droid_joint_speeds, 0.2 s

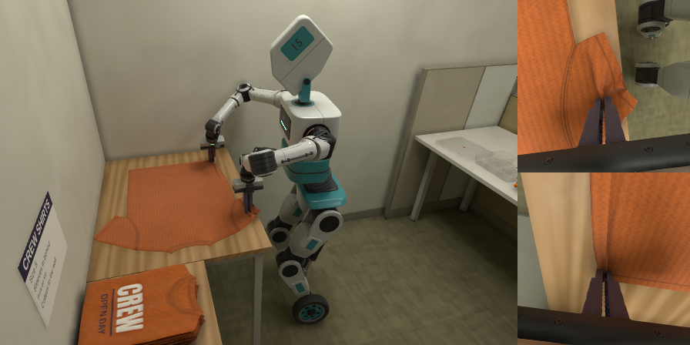R joints 87 50 -108 99 -111 84 -44, 470 -351 798, 5 -34 -94, 99 14 0, 5. L joints 99 34 -123 125 -101 63 9, 326 136 794, 0 0 -100, -99 -14 0, 5. Torso joints 338. Base. Camera 496 1398 1771, -14 -84 -52, -99 16 2

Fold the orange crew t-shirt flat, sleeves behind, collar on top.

[0.00, -0.04, 0.01, -0.06, 0.01, 0.00, -0.02, 0.95, 0.00, 0.04, 0.00, -0.04, 0.02, -0.02, -0.08, 1.00, 0.000, 0.000, 0.000, 0.00]
